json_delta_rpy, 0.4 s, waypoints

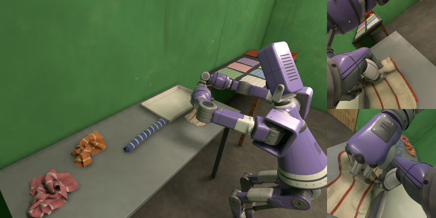R 619 -50 921, 0 -1 -100, -6 100 -1, 0, tips 15 36 125, 22 49 125, 4 50 126, -13 47 122. L 532 -55 922, 0 0 -100, -6 100 0, 0, tips 15 -37 125, 22 -50 126, 5 -50 126, -13 -49 122. Base. Camera 20 1061 1702, 53 -64 -56, -75 -66 5

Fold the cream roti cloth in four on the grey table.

{"right": {"position": {"x": -0.3, "y": -41.2, "z": 40.8}, "rotation": {"roll": 0.0, "pitch": 0.0, "yaw": -1.1}, "thumb": {"thumb_x": 4.4, "thumb_y": 34.7, "thumb_z": -16.8}, "index": {"index_x": -3.3, "index_y": -20.3, "index_z": -10.3}, "middle": {"middle_x": 0.4, "middle_y": -9.8, "middle_z": -5.4}, "ring": {"ring_x": 0.0, "ring_y": 0.7, "ring_z": -0.1}}, "left": {"position": {"x": -1.2, "y": -39.3, "z": 40.8}, "rotation": {"roll": 0.1, "pitch": 0.2, "yaw": -1.0}, "thumb": {"thumb_x": 4.7, "thumb_y": -34.5, "thumb_z": -16.8}, "index": {"index_x": -2.6, "index_y": 18.7, "index_z": -8.8}, "middle": {"middle_x": -0.2, "middle_y": 10.1, "middle_z": -5.5}, "ring": {"ring_x": 0.4, "ring_y": 1.2, "ring_z": -0.8}}, "base": {"forward": 0.0, "left": 0.1, "turn_left": 0.0}}
